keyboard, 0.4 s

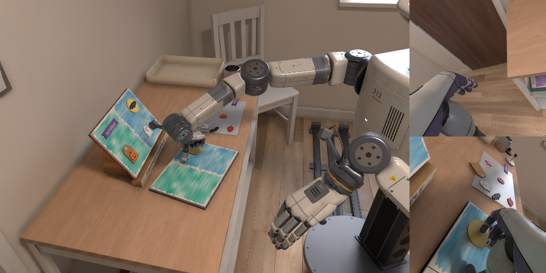R -86 792 931, 0 100 0, 39 0 92, 38, tips 15 10 115, 15 83 115, 6 43 73, -10 41 64, -22 40 57. L 178 587 434, 0 100 0, 96 0 29, 96, tips 15 12 123, 21 -106 124, 4 -106 125, -13 -107 122, -28 -104 102. Base. Camera 813, -2 61 79, 100 4 0

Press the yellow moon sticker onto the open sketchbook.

R> r10 ring 0 0 1
